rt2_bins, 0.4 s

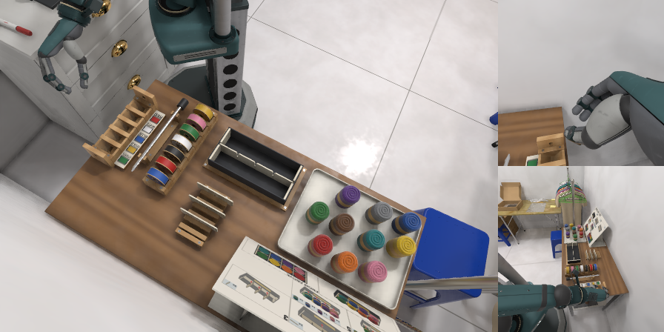R 351 416 1017, -7 64 -76, 97 23 11, 20, tips 16 29 124, 21 64 125, 4 64 125. Base. Camera 127 942 1632, -17 -35 -92, -96 28 7

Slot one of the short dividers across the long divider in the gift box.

0 128 127 129 128 128 128 201 128 128 128 128 128 128 128 128 128 146 129 147
